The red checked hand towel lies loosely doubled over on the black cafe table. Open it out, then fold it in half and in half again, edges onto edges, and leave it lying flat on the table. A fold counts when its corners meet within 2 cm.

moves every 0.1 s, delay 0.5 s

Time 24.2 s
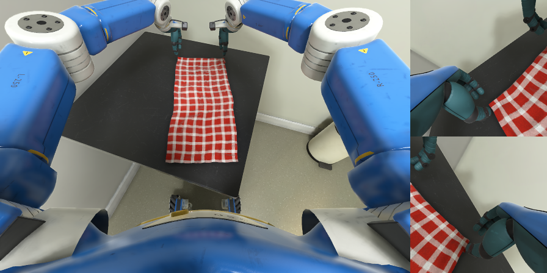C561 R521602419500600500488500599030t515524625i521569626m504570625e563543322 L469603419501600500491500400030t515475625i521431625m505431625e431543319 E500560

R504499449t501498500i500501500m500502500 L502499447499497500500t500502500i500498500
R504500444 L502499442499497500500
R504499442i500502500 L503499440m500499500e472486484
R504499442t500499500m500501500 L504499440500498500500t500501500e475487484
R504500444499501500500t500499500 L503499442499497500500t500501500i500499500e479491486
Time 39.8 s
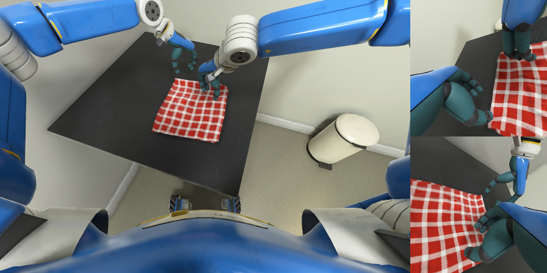C561 R505598347507599492440510579045t515517624i521577625m504577625e594524310 L481598380491599495416490448045t515483624i521423625m504423625e409538311 E500560

R481501473501482503500i500501500 L513501494500519497500i500499500
R482502474501483502500i500501500m500502500e491500505 L513502493500519497500t501502500i500499500
R483502477501484502500 L512502494500517498500
R485502480501486502500t500499500i500501500 L510501495500515498500i500499500m500499500
R487501482500488502500i500501500 L510501495500513498500t500501500i500499500
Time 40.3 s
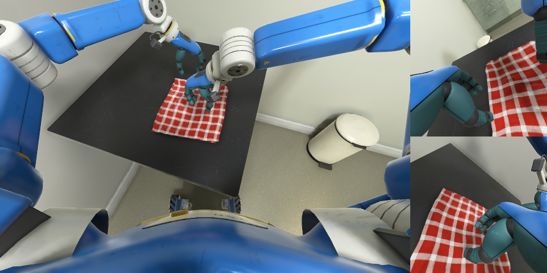C561 R496599334505600497418506557049t515515624i521579625m504579625e593525311 L487599378494600499403494479049t515485624i521421625m504421625e413544313 E500560

R489501485500490502500 L508501495500511499500
R492500488500493501500 L506500496500508500500
R494500491500495501500 L504499497500506500500
R497499495500497500500
L501499499
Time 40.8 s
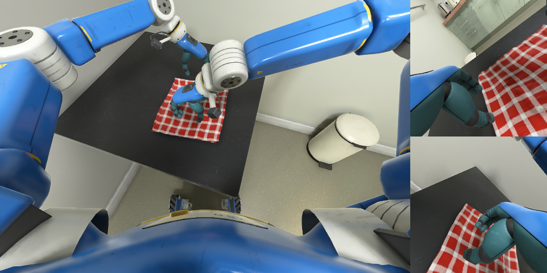C561 R488600323502600500405502533052t515513624i521580625m504581625e589526313 L493600376498600501400498508053t515487624i521420625m504419625e420548316 E500560

hold
R500499499
hold
R500507499 L501507499
R500523500501500501500 L501522499500500499500
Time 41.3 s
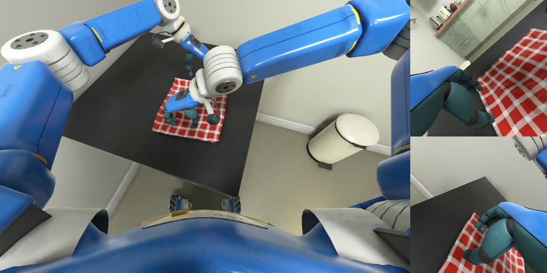C561 R484601318500600500402500521053t515513624i521581625m504581625e586527315 L496601374499600501402499521054t515488624i521419625m504419625e424549317 E500560

R500533501 L501533500499500499500
R500533501 L500532500e507516500
R500523501 L500523500
R500515499 L500514499
R501508499 L500508498
R501509499
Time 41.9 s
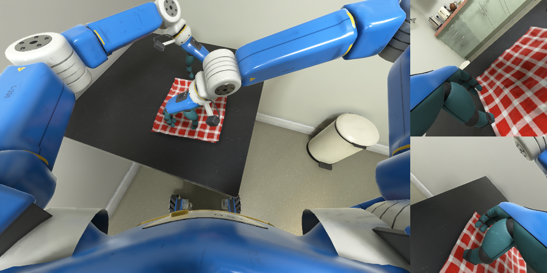C561 R484604318500600500402500521053t515513624i521581625m504581625e586529316 L496604375500600501402500521054t515488624i521419625m504419625e425552318 E500560

Rt502500501 Lt501499500i500499500
Ri501501500 Lt501498500
Rt502501501i501502500
Ri501500500 Li500500501
Rt502508500i500495500m500498500 Lt501491500i500505500m500502500
